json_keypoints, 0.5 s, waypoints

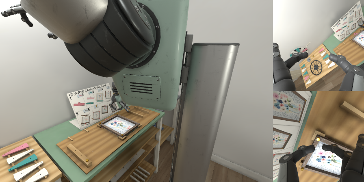R 436 -511 81, 1 -1 -100, -98 -18 -1, 17, tips 0 -18 129, 23 102 129, 0 16 130, -23 101 130. L 497 13 667, 68 -34 -65, -73 -45 -52, 53, tips 0 36 132, 23 -103 129, 0 -34 134, -23 -102 129. Base. Camera -32 434 611, 28 -91 -32, -95 -30 2
{"right": {"points": [435.6, -510.3, 200.7, 454.6, -507.9, 80.8, 418.2, -514.5, 80.6], "thumb": [0.0, -18.3, 128.7], "index": [23.0, 102.2, 129.4], "middle": [0.0, 16.4, 130.5], "ring": [-23.0, 101.2, 130.1]}, "left": {"points": [416.0, 54.2, 744.6, 471.0, -3.6, 647.8, 524.0, 29.3, 685.8], "thumb": [0.0, 36.2, 132.1], "index": [23.0, -102.8, 128.8], "middle": [0.0, -34.5, 134.2], "ring": [-23.0, -102.2, 129.3]}, "base": [0.0, 0.0, 0.000]}

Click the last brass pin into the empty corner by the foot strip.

{"right": {"points": [434.6, -494.7, 199.1, 454.7, -490.9, 79.1, 415.4, -499.6, 79.0], "thumb": [0.0, -19.3, 129.1], "index": [23.0, 102.8, 129.1], "middle": [0.0, 17.4, 130.6], "ring": [-23.0, 102.5, 129.1]}, "left": {"points": [416.9, 53.3, 744.0, 471.8, -4.6, 647.2, 525.0, 28.5, 685.3], "thumb": [0.0, 36.3, 132.0], "index": [23.0, -102.3, 129.5], "middle": [0.0, -34.9, 134.4], "ring": [-23.0, -102.1, 129.4]}, "base": [0.1, 0.2, 0.000]}
